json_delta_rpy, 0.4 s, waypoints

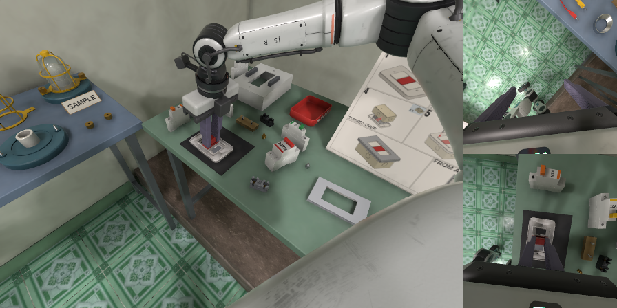R 545 -201 34, 12 3 -99, 28 -96 0, 23. L 380 360 176, 0 0 -100, 90 -44 0, 128. Base. Head -29 48. Camera 139 -38 455, 58 -33 -74, -49 -87 0

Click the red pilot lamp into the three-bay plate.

{"right": {"position": {"x": 2.5, "y": 0.8, "z": -3.0}, "rotation": {"roll": 0.0, "pitch": -0.1, "yaw": 0.0}, "grip": 0.00}, "left": {"position": {"x": 0.0, "y": 0.0, "z": -0.2}}, "head": {"pan": 0.2, "tilt": 0.0}}
